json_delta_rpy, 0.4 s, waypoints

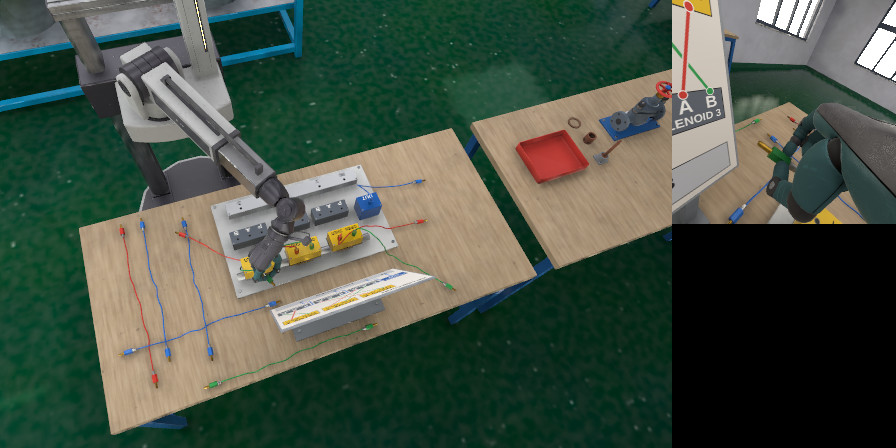R 726 157 1001, 36 -8 -93, 33 -92 20, 0, tips 19 36 104, 19 58 104, 7 33 70, -8 29 64, -17 30 57. Base. Camera 1155 91 2276, -38 23 -90, 35 93 9

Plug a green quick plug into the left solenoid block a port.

{"arm": {"position": {"x": -16.9, "y": 58.6, "z": 22.2}, "rotation": {"roll": -10.0, "pitch": 3.3, "yaw": 19.9}, "thumb": {"thumb_x": -0.5, "thumb_y": 5.0, "thumb_z": -4.0}, "index": {"index_x": 0.8, "index_y": -5.0, "index_z": -2.2}, "middle": {"middle_x": -0.1, "middle_y": 0.0, "middle_z": 0.7}, "ring": {"ring_x": -0.5, "ring_y": -0.2, "ring_z": -1.0}, "little": {"little_x": 0.7, "little_y": 0.0, "little_z": 0.7}}}
